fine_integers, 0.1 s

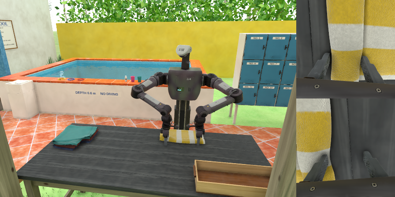R 410 -131 21, 0 0 -100, 100 1 0, 69. L 357 129 16, -11 0 -99, -99 0 11, 61. Base. Camera 1828 -47 898, -93 -15 -34, -16 99 -1
40972,-13103,2084,-22147,-22271,80,6949,35671,12893,1637,21677,-21646,-1210,6072,0,0,0

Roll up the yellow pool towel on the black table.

40924,-13120,1918,-22171,-22286,51,6960,36147,12870,1576,21533,-21514,-1314,5772,-1,-3,0
